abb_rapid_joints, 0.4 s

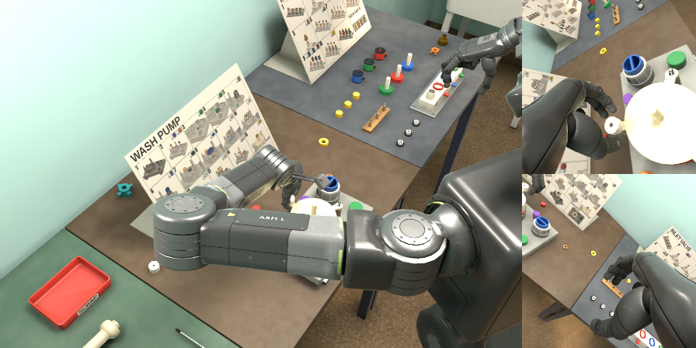R joints 59 64 -38 117 85 -79 6, 421 -249 1143, 0 0 -100, 76 65 0, 62, tips 15 9 124, 24 85 126, 6 85 125, -10 40 66, -22 39 60. L joints 88 61 -112 115 62 -34 26, 422 193 949, -1 0 -100, -74 67 0, 33, tips 15 -23 125, 24 -71 125, 6 -71 125, -10 -40 66, -22 -39 59. Torso joints 391. Base. Camera -332 608 1927, 63 -28 -72, -41 -91 1
T_ROB_R: MoveAbsJ [58.9,64.3,-38.5,117.4,84.6,-79.3,6.0], vmax, fine, tool0;
T_ROB_R: g_MoveTo 61.7;
T_ROB_R: Set_thumb [14.6,8.5,124.5];
T_ROB_R: Set_index [24.1,85.2,125.5];
T_ROB_R: Set_middle [6.1,85.3,125.3];
T_ROB_R: Set_ring [-9.9,40.4,65.6];
T_ROB_R: Set_little [-21.5,39.4,59.6];
T_ROB_L: MoveAbsJ [87.5,60.8,-111.8,115.4,62.2,-34.2,25.6], vmax, fine, tool0;
T_ROB_L: g_MoveTo 32.7;
T_ROB_L: Set_thumb [14.9,-23.0,124.8];
T_ROB_L: Set_index [23.7,-70.8,125.3];
T_ROB_L: Set_middle [6.1,-70.7,125.0];
T_ROB_L: Set_ring [-9.8,-40.0,65.8];
T_ROB_L: Set_little [-21.6,-39.4,59.2];
Set_torso [390.8];
Set_base [0.0,0.0,0.0];

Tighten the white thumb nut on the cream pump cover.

T_ROB_R: MoveAbsJ [59.1,64.2,-38.4,117.4,84.7,-79.5,6.0], vmax, fine, tool0;
T_ROB_R: Set_thumb [14.7,8.2,124.5];
T_ROB_R: Set_index [24.1,85.4,125.6];
T_ROB_R: Set_middle [6.1,85.5,125.3];
T_ROB_R: Set_ring [-9.9,40.7,64.9];
T_ROB_R: Set_little [-21.5,39.5,59.4];
T_ROB_L: MoveAbsJ [69.5,55.9,-92.0,123.6,33.1,-69.5,77.8], vmax, fine, tool0;
T_ROB_L: g_MoveTo 32.5;
T_ROB_L: Set_thumb [14.7,-23.2,124.8];
T_ROB_L: Set_index [23.8,-71.4,125.5];
T_ROB_L: Set_middle [6.1,-71.3,124.9];
T_ROB_L: Set_ring [-9.9,-39.9,65.8];
T_ROB_L: Set_little [-21.4,-39.5,59.3];
Set_torso [389.5];
